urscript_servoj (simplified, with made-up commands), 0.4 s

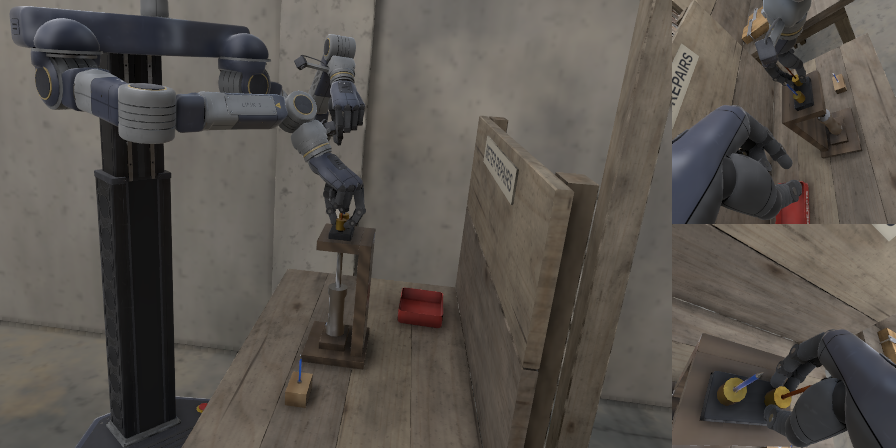R joints -8 86 -90 73 52 -73 68, 510 161 308, 0 0 -100, 95 32 -1, 18, tips 17 30 124, 24 62 124, 6 65 125, -10 41 58, -22 41 52. L joints 95 67 -44 123 100 -103 -8, 312 327 434, 0 0 -100, -86 51 0, 5, tips 15 -32 124, 16 -60 125, 6 -44 74, -10 -40 66, -21 -39 60. Torso joints 662. Base. Camera 1285 -613 642, -68 67 -30, 68 73 6
right: servoj([-0.1349, 1.4930, -1.5631, 1.2803, 0.9060, -1.2769, 1.1814])
right: rq_move(207)
right: set_thumb([0.017, 0.030, 0.124])
right: set_index([0.024, 0.062, 0.124])
right: set_middle([0.006, 0.065, 0.125])
right: set_ring([-0.010, 0.041, 0.058])
right: set_little([-0.022, 0.041, 0.052])
left: servoj([1.6569, 1.1725, -0.7728, 2.1382, 1.7413, -1.8047, -0.1346])
left: rq_move(242)
left: set_thumb([0.015, -0.032, 0.124])
left: set_index([0.016, -0.060, 0.125])
left: set_middle([0.006, -0.044, 0.074])
left: set_ring([-0.010, -0.040, 0.066])
left: set_little([-0.021, -0.039, 0.060])
set_torso([0.662])
set_base([0.000, 0.000, 0.0000])

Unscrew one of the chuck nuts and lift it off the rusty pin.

right: servoj([-0.4655, 1.5037, -1.5393, 0.8844, 0.8720, -1.7299, 1.8155])
right: rq_move(206)
right: set_thumb([0.014, 0.029, 0.125])
right: set_index([0.024, 0.061, 0.125])
right: set_middle([0.006, 0.061, 0.126])
right: set_ring([-0.010, 0.040, 0.066])
right: set_little([-0.021, 0.039, 0.060])
left: servoj([1.6536, 1.1798, -0.7680, 2.1373, 1.7469, -1.8048, -0.1281])
left: rq_move(240)
left: set_index([0.015, -0.061, 0.125])
set_torso([0.660])
set_base([0.000, 0.000, -0.0002])
